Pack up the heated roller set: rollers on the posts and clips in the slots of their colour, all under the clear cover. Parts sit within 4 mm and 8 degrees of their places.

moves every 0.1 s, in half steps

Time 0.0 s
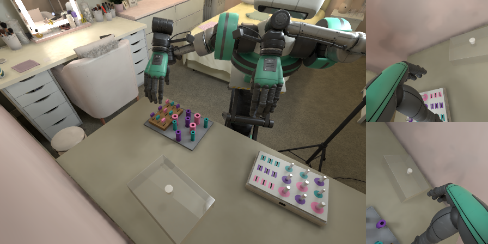C547 R483601388500600500478500402096t515488623i521606624m504606625r487607622l472604602e480608474 L559591360500600499522501598096t515512623i521394624m504394625r487393622l472396602e648556366

hold
Lm500502500
Li498500500m500519499r500511501l500502501
Li496500500m500544485r500542494l502524507
Li495500500m502555462r502563467l506554496
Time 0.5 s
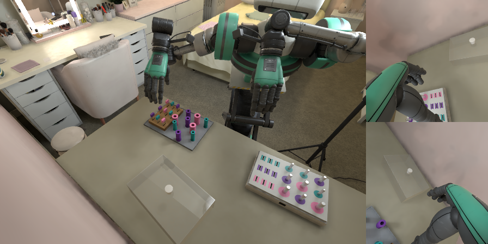C547 R483601388500600500478500402096t515488623i521606624m504606625r487607622l472604602e480608474 L559591360500600499522501598086t515512623i518395624m504427618r487422620l473410608e648556366

Lm502541456r503551448l507561468
Li498500500m502518469l505539455
Ll501511465
Lm500501493l500499483
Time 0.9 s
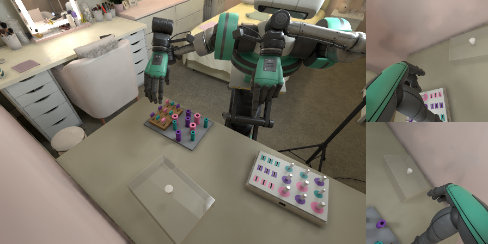C547 R483601388500600500478500402096t515488623i521606624m504606625r487607622l472604602e480608474 L559591360500600499522501598071t515512623i516395624m506456579r490460571l479462566e648556366

Li500501500r500500495
L500498500t500494501i500506501l501500497
Lt500489501i500511501
Lt500488501i500515501
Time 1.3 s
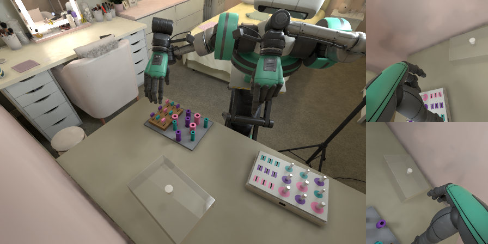C547 R483601388500600500478500402096t515488623i521606624m504606625r487607622l472604602e480608474 L559591360500600499522501597062t515506624i516401625m506457575r490460567l479461560e648556366

Lt500487500i500514500
Lt500487500i500513500
Lt500487500i500513500
Lt500487500i500512500
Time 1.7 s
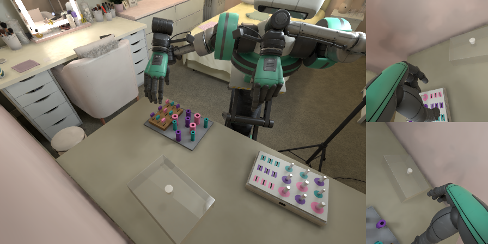C547 R483601388500600500478500402096t515488623i521606624m504606625r487607622l472604602e480608475 L559591360500600499522501597035t515489624i516421625m506457575r490460567l479461560e648556366

Lt500489500i500505500
Lt500492500i500504500
Lt500498500i500505500m500500499r500500499l500500499
Lt500501500i499502500 B499498499
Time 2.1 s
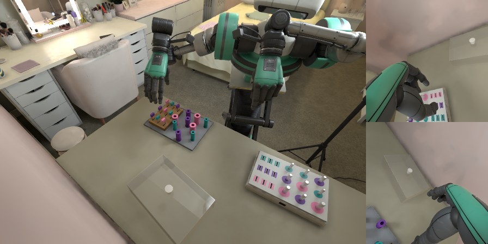C547 R483601388500600500478500402096t515488623i521606624m504606625r487607622l472604602e480608475 L559591360500600499522501597023t515480624i516428625m506457574r490460566l479461559e648556366

Lt500497499i500504499 B496493496
Lt501485497i501513497m500500498r500499498l500500498 B492487493
L495498506t500499500i500499500m500500501r500499500l500500501 B489481489
Lt500496500i500503500m501500500l500500501 B485475486
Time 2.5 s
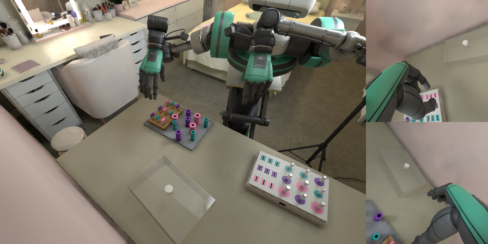C547 R476601396499600500475500403096t515488623i521606624m504606625r487607622l472604602e476608481 L552591366500600499525501597014t515474623i516433624m506457573r490460565l479461559e641556369

Lt499507502i499493502m500500502 B482469483
Li499496501 B480466481
B478463479
B477461478
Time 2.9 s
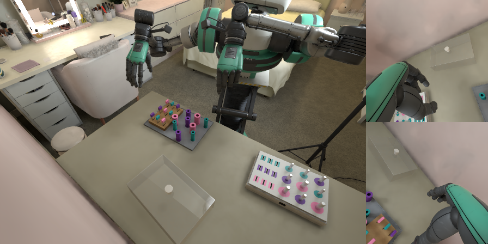C547 R462601413500600500470500404096t515488623i521606624m504606625r487607622l472604602e466608500 L536591380500600499530501595021t515478625i515428626m506457575r490459566l479461559e624556378

R501498502 B476460477
B476461477
B477462478
B479464480
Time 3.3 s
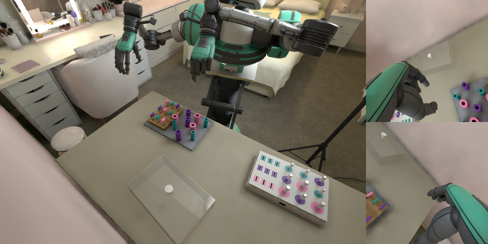C547 R443601440500600500463499407096t515488623i521606624m504606625r487607622l472604602e454608523 L514591401500600499537501593021t515479625i515428626m506457575r490459566l479461559e604556391

B481467481
B483472484
B487477487
B490483490
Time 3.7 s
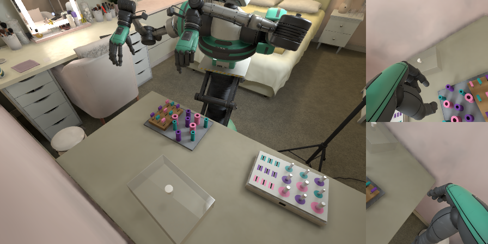C547 R432601457500600499459499409096t515488623i521606624m504606625r487607622l472604602e447608541 L501590415500600499541501591021t515479625i515428626m506457575r490459566l479461559e590556401

B494489494
hold
hold
hold
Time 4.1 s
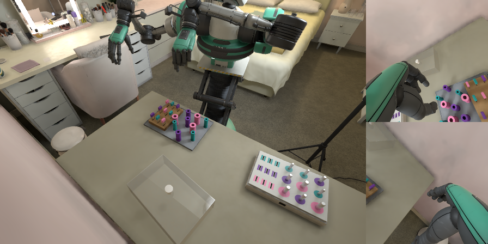C547 R431601459500600500458500409096t515488623i521606624m504606625r487607622l472604602e446608544 L500591416500600499542501591021t515479625i515428626m506457575r490459566l479461560e587556404

hold
hold
hold
hold
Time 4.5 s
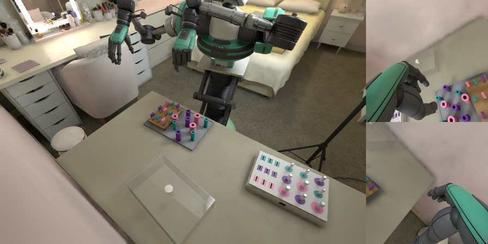C547 R431601459500600500458500409096t515488623i521606624m504606625r487607622l472604602e446608544 L500591416500600499542501591021t515479625i515428626m506457575r490459566l479461560e587556403

hold
hold
L500500500
L497504503502502499500
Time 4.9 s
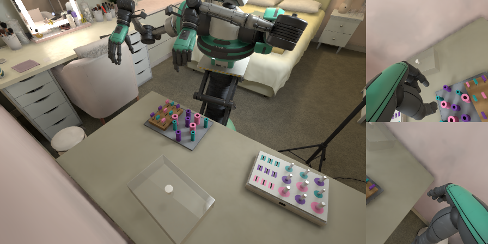C547 R431601459500600500458500409096t515488623i521606624m504606625r487607622l472604602e446608544 L500591416500600499542501591021t515479625i515428626m506457575r490459566l479461560e587556403

L493512504506504500500
L488520503511506503500e501506498
L483528505516508504500e503512495
L478536509520510504500e500516494
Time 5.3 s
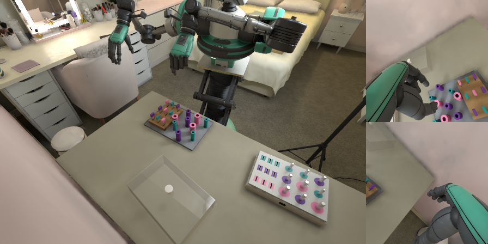C547 R431601459499600500458500409096t515488623i521606624m504606625r487607622l472604602e446608544 L497595417499600507546494589021t515479625i515428626m506457575r490459566l479461560e587558403

L472544512524514505500e502520493
L467544514528514509500e505528490
L464544521533512513500e503532491
L463544530541510517500e505534490
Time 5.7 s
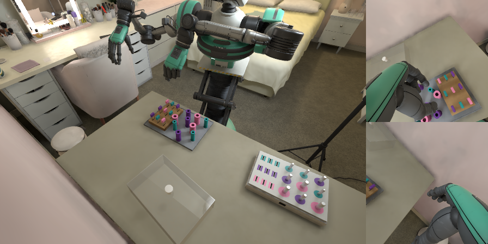C547 R431601459500600500458500409096t515488623i521606624m504606625r487607622l472604602e446608544 L490605422495596528555479581021t515479625i515428626m506457575r490459566l479461560e587564401

L460532541549506523500e510530491
L458518556560496528500e512534490
L456488571576486532500e516530491
L457454581593474531500e514534492
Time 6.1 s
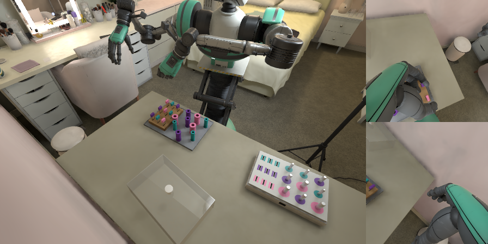C547 R431601459500600500458500409096t515488623i521606624m504606625r487607622l472604602e446608544 L480607435477572566560457567021t515479625i515428626m506457575r490459566l479461560e589570399

L461420580607466529500e516536491
L465392565619460523500e521532492
L470374534632456515500e521532494
L476368497638454509500e524534495
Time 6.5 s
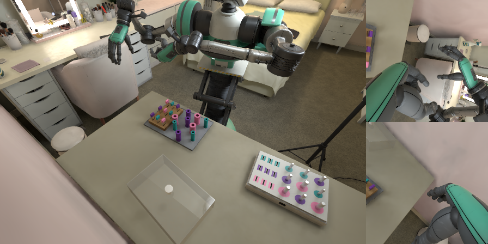C547 R431601459500600500458500409096t515488623i521606624m504606625r487607622l472604602e446608544 L471583449447495585556423530021t515479625i515428626m506457575r490459566l479461560e593577398

L482378459645456503500e522538496
L489396422648456500500e522538496
L495426393651456495500
L506458371653458495500
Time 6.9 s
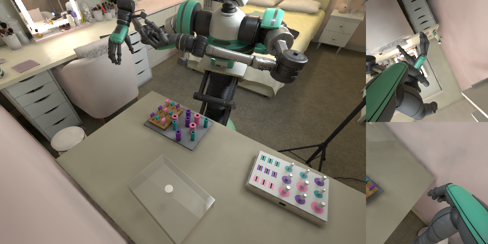C547 R431601459500600500458500409096t515488623i521606624m504606625r487607622l472604602e446609544 L467557428427432505558434453021t515479625i515428626m506457575r490459566l479461560e598583397

L516494364655460494500
L525530365652460493500
L535562379648460492500
L547590397644458493500e522532504
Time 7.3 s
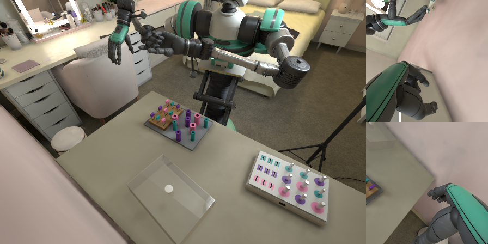C547 R431601459500600500458500409096t515488623i521606624m504606625r487607622l472604602e446608544 L473568397435480427575500434021t515479625i515428626m506457575r490459566l479461560e603589397

L553612420637456491500e524524503
L559618445628456489500e523510501
L563618465615456487500e523500500
L563604479600456487500e522488498
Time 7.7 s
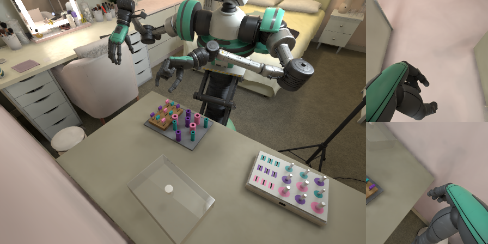C547 R431601459500600500458500409096t515488623i521606624m504606625r487607622l472604602e446608544 L487596385462557427591536481021t515479625i515428626m506457575r490459566l479461560e608592397

L561590486586458487500e522478498
L560576491576458488500e522474498
L559562495567458488500e520474498
L554552499560460491500e518476499
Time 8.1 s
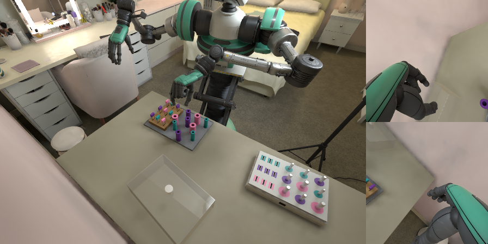C547 R431601459500600500458500409096t515488623i521606624m504606625r487607622l472604602e446608544 L499612385484589457593528523021t515479625i515428626m506457575r490459566l479461560e613588397

L548540500552462491500e516476499
L544532502543466491500e515480500
L538522503535470492500e508484500
L533518505529474493500e508486500
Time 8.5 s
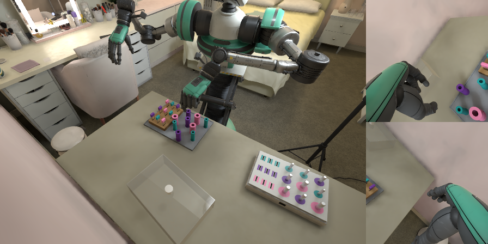C547 R431601459500600500458500409096t515488623i521606624m504606625r487607622l472604602e446608544 L510621386497599490583508555021t515479625i515428626m506457575r490459566l479461560e616584397

L524512503522480496500e506488500
L517508501515486495500e504492501
L509502502510492497500
L505500503
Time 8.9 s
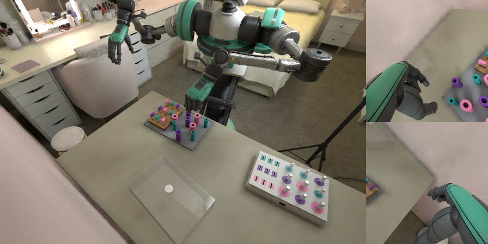C547 R431601459500600500458500409096t515488623i521606624m504606625r487607622l472604602e446608544 L513622387500600500577500563021t515479625i515428626m506457575r490459566l479461560e618582397

hold
L500500500
hold
L498502501
L498522499
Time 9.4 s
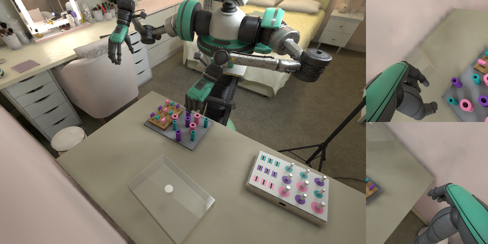C547 R431601459500600500458500409096t515488623i521606624m504606625r487607622l472604602e446608544 L513623387500600500578500563021t515479625i515428626m506457575r490459566l479461560e618582397

L497550497
L497576497498500499500
L497594497
L499584498e497530503
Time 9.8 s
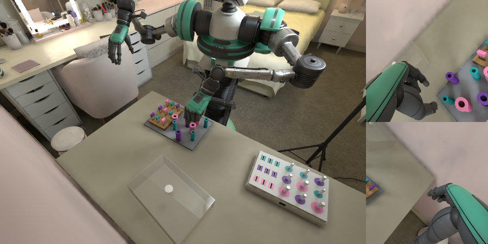C547 R431601459500600500458500409096t515488623i521606624m504606625r487607622l472604602e446608544 L512641386501600500578500563021t515479625i515428626m506457575r490459566l479461560e617589397

L501562502
L502532501
L502512501
L500500500
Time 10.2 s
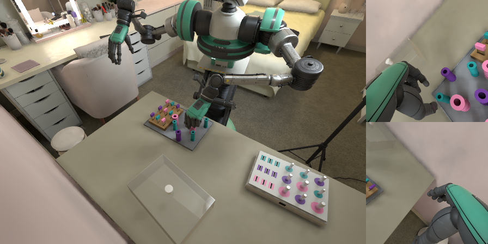C547 R431601459500600500458500409096t515488623i521606624m504606625r487607622l472604602e446608544 L512647386500600499578500563021t515479625i515428626m506457575r490459566l479461560e617592398

hold
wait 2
L502518499
L502536501
L501542502
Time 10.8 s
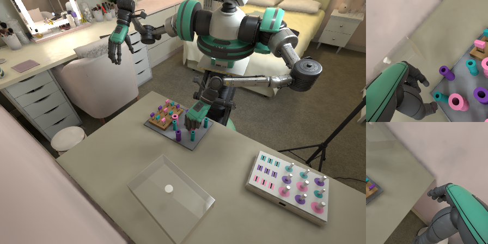C547 R431601459500600500458500409096t515488623i521606624m504606625r487607622l472604602e446608544 L513651386501600499578500563021t515479625i515428626m506457575r490459566l479461560e617594398

L500540500
L500538500
L501532502
L501520502
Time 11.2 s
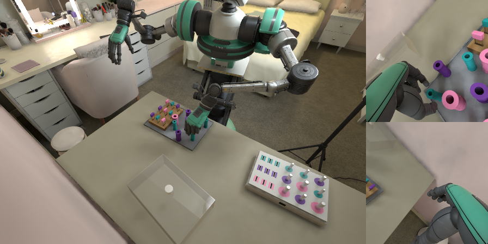C547 R431601459500600500458500409096t515488623i521606624m504606625r487607622l472604602e446608544 L513659386501600500578500563021t515479625i515428626m506457575r490459566l479461560e616598399

hold
hold
hold
Lt500492500i500506500
hold
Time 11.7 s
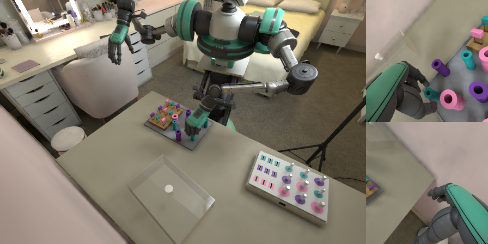C547 R431601459500600500458500409096t515488623i521606624m504606625r487607622l472604602e446608544 L513660386500600499578500563016t515475625i515430626m506457575r490459566l479461560e616598399

Li500506500
Lt500494500i500506500
Lt500495500i500506500
Lt500494500i500507500
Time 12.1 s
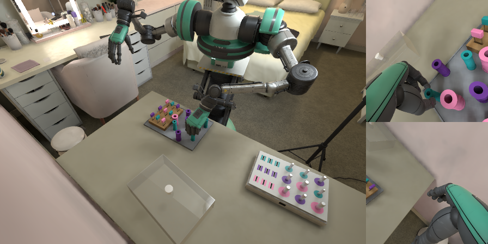C547 R431601459500600500458500409096t515488623i521606624m504606625r487607622l472604602e446608544 L513660386500600499578500563008t515469625i515436626m506457575r490459566l479461560e616598399

Lt501496499i501505499
Lt501491497i501509497m500500498r500500498l500500498
Lt501485495i502514495m500500497r500500497
Lt501484495i502514495l501500497
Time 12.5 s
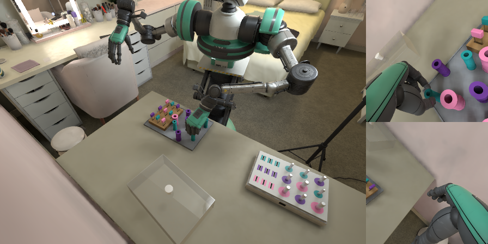C547 R431601459500600500458500409096t515488623i521606624m504606625r487607622l472604602e446608544 L513660386500600499578500563006t515468625i515438626m506457573r490459564l479461558e616598399

L502488499t501483495i502515495m500500497r500500497
L507466496m500500497r500500497l501499498e507478496
L525454484500494500500m500500497l501500498
L549458469500486500500t502484495m500500497r500500497l500500498
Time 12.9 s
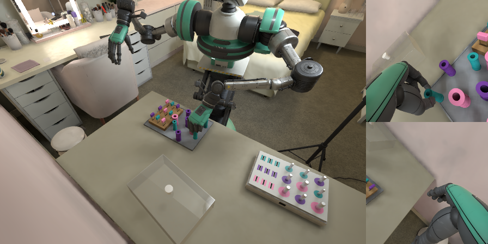C547 R431601459500600500458500409096t515488623i521606624m504606625r487607622l472604602e446608544 L515654385500600499576500564006t514468625i515438626m506456570r490459561l479460555e619595399

L570468456500480500500
L583478448502478499500m500500497r500500497l500500498
L588482445502476499500e566480518
L588482445500476500500m500500497r499499498l500499498
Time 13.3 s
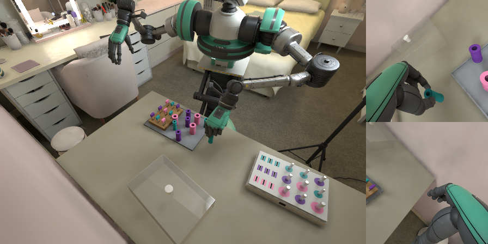C547 R431601459500600500458500409096t515488623i521606624m504606625r487607622l472604602e446608544 L534648373500600500563500578006t515468625i515438626m506456566r491460558l479460553e633591402

L586482445499476498500
L586484445499476498500m500500497
L588482445500476500500m500499498r500499499l500499499
L588482445500478500500
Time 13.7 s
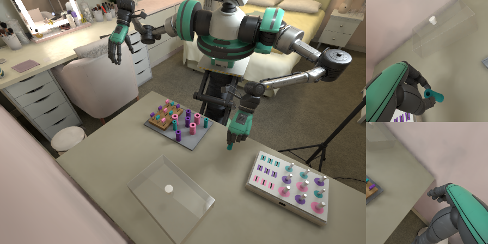C547 R431601459500600500458500409096t515488623i521606624m504606625r487607622l472604602e446608544 L551645362500600500550500587006t515468625i515438626m506456563r490459557l478459552e646588407

L588482445499478498500e541482525
L586482445499476498500e536484525
L586482445500476500500e532486524
L586484445500476500500
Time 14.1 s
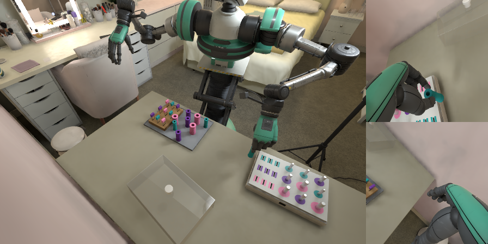C547 R431601459500600500458500409096t515488623i521606624m504606625r487607622l472604602e446608544 L572640348500600500532500595006t515468625i515438626m506455563r490458556l478459551e654585413

L587482443499476498500
L588482445499478498500
L588482445499478498500
L586482445500476500500
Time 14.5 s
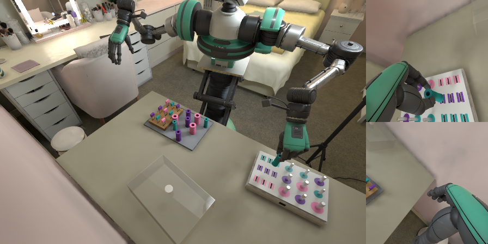C547 R431601459500600500458500409096t515488623i521606624m504606625r487607622l472604602e446608544 L592637336501600500515500599006t515468625i515438626m506455563r490458556l478459551e659584417

L586482445500476500500
L588484445499476498500
L586482445499476498500
L586482445499478498500
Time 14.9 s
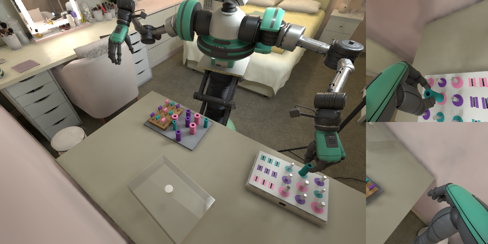C547 R431601459500600500458500409096t515488623i521606624m504606625r487607622l472604602e446608544 L611633324501600501497499600006t515468625i515438626m506455563r490458556l478459551e660583418

L582484447498478501500e493490492
L576492453498476501500
L558502464499482498500
L534522480499492498500
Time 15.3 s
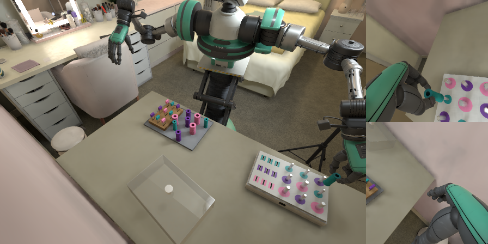C547 R431601459500600500458500409096t515488623i521606624m504606625r487607622l472604602e446608544 L625632315501600501483499599006t515468625i515438626m506455563r490458556l478459551e658582416

L514526492
L506516498
L500504500
hold
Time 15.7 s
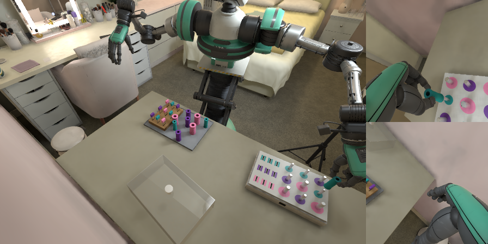C547 R431601459500600500458500409096t515488623i521606624m504606625r487607622l472604602e446608544 L626636314501600500483500599006t515468625i515438626m506455563r490458556l478459551e658583416

hold
L500500500
hold
L502504499
L503510497499500502500
L503514497499500504500
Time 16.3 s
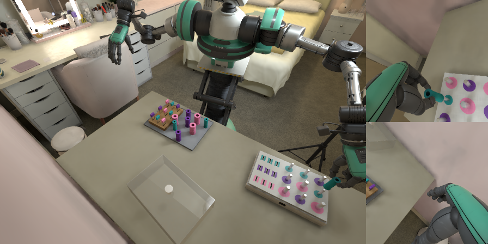C547 R431601459500600500458500409096t515488623i521606624m504606625r487607622l472604602e446608544 L626637314501600500483500599006t515468625i515438626m506455563r490458556l478459551e658584416

L502514499
L500514500
L500512500
L502510499
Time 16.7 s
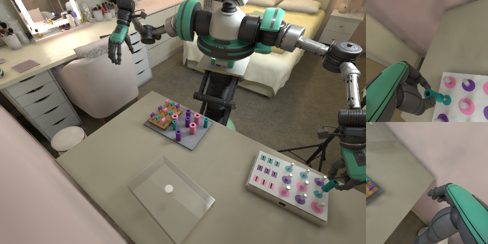C547 R431601459500600500458500409096t515488623i521606624m504606625r487607622l472604602e446608544 L627640314499600500483500599006t515468625i515438626m506455563r490458556l478459551e658584416

L502510499
L502510499
L502510499
hold
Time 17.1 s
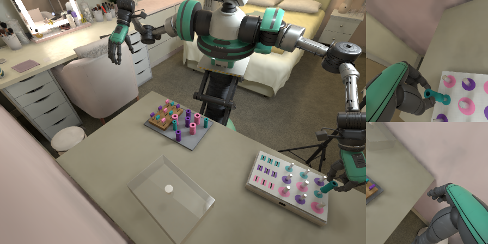C547 R431601459500600500458500409096t515488623i521606624m504606625r487607622l472604602e446608544 L627642313499600500483500599006t515468625i515438626m506455563r490458556l478459551e657585416

L500502500
hold
hold
hold
L500512500
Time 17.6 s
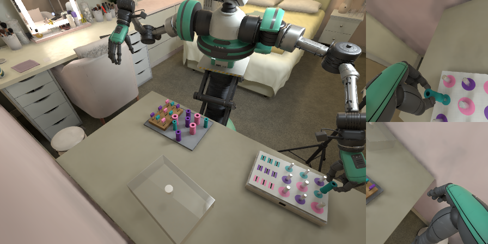C547 R431601459500600500458500409096t515488623i521606624m504606625r487607622l472604602e446608544 L627643313499600500483500599006t515468625i515438626m506455563r490458556l478459551e657585416

L500526500
L500532500
L500530500
L500526500
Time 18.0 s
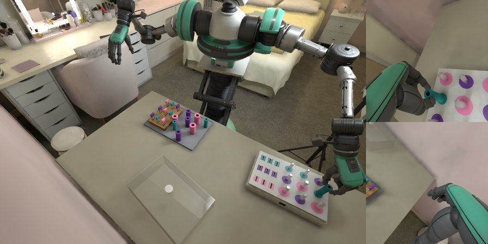C547 R431601459500600500458500409096t515488623i521606624m504606625r487607622l472604602e446608544 L627650313499600500483500599006t515468625i515438626m506455563r490458556l478459551e656587415

L500522500
L502512499
hold
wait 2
L502502499t501492498i501507498r500499500
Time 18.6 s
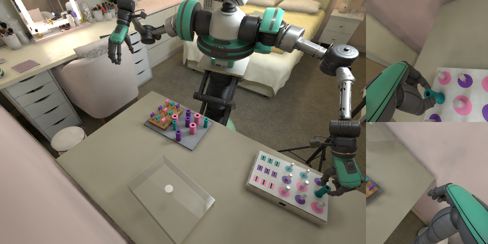C547 R431601459500600500458500409096t515488623i521606624m504606625r487607622l472604602e446608544 L627651313499600500483500599006t515468625i515438625m506455563r490458556l478459551e656587415

L502500499t500499500i500499500r500500499
Lt500501500r500501500
L502496499t500501500i500498500r500501500
L501476502t500502500i500498500
L494458508t500502500i500497500r500499500
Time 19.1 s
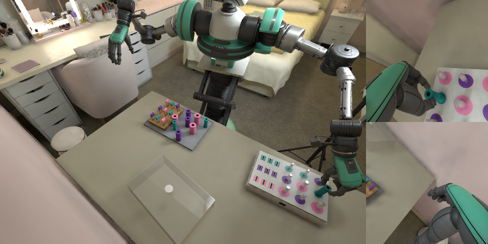C547 R431601459500600500458500409096t515488623i521606624m504606625r487607622l472604602e446608544 L627649313499600500483500599010t515471625i515436626m506455563r490459556l478459551e657587415

L472458527500508500500t500507500i500493500m500500502r500501502l500500502
L451470546500516500500t500506499i500495500m500501507r500501506l500501503
L435488563500520500500m500501509r500501505l501502506
L424500575500522500500
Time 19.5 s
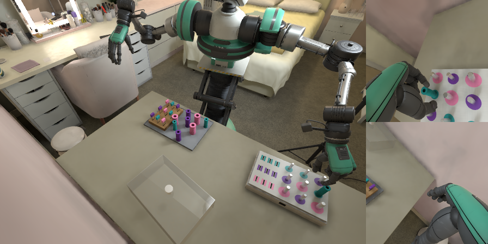C547 R431601459500600500458500409096t515488623i521606624m504606625r487607622l472604602e446608544 L620643320500600500490500600018t515476625i515430626m506456567r490460560l478459553e661585420

L419506578500524500500m500500505r500499504l500500503
L419506578502526501500m500500502l500500502
L419506578502526501500m500500502r500500502l500500502
L419506578500524500500r500500502
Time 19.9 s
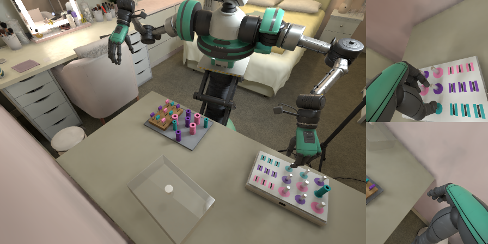C547 R431601459500600500458500409096t515488623i521606624m504606625r487607622l472604602e446608544 L600644340500600500511500599019t515477624i515430626m506457573r490459564l479461558e664585423

L419506578500524500500r500501501e502496501
L421506578502524501500r500501501e496496495
L420504576502524501500
L419506578502524499500
